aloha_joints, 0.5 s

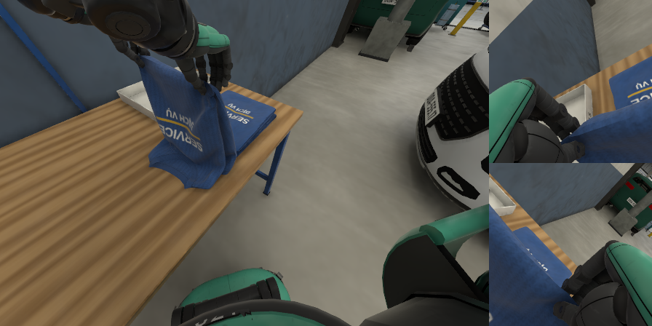R joints 141 19 -108 110 -103 97 -66, 502 -38 277, 25 -14 -96, 83 -48 28, 1, tips 19 35 124, 21 53 126, 2 49 126, -13 47 122, -28 49 109. L joints 77 26 -33 85 58 -76 -1, 661 99 278, 23 -17 -96, -77 57 -29, 3, tips 14 -34 124, 22 -51 126, 3 -52 126, -13 -49 122, -28 -49 110. Torso joints 206. Base. Head -15 42. Camera 153 -22 447, 59 -19 -78, -26 -97 4
[1.341, 0.460, -0.582, 1.478, 1.017, -1.326, -0.013, 0.03, 0.014, -0.034, 0.124, 0.022, -0.051, 0.126, 0.003, -0.052, 0.126, -0.013, -0.049, 0.122, -0.028, -0.049, 0.110, 2.455, 0.324, -1.892, 1.919, -1.806, 1.687, -1.153, 0.01, 0.019, 0.035, 0.124, 0.021, 0.053, 0.126, 0.002, 0.049, 0.126, -0.013, 0.047, 0.122, -0.028, 0.049, 0.109, 0.206, 0.000, 0.000, 0.000, -0.263, 0.734]

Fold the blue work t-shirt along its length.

[1.353, 0.366, -0.646, 1.336, 0.964, -1.264, -0.044, 0.00, 0.021, -0.077, 0.100, 0.018, -0.024, 0.111, 0.005, -0.037, 0.118, -0.012, -0.047, 0.121, -0.028, -0.050, 0.109, 2.390, 0.400, -1.966, 1.929, -1.887, 1.601, -1.172, 0.00, 0.022, 0.076, 0.101, 0.018, 0.024, 0.111, 0.006, 0.035, 0.118, -0.012, 0.046, 0.121, -0.028, 0.049, 0.109, 0.206, 0.000, 0.000, 0.000, -0.262, 0.735]
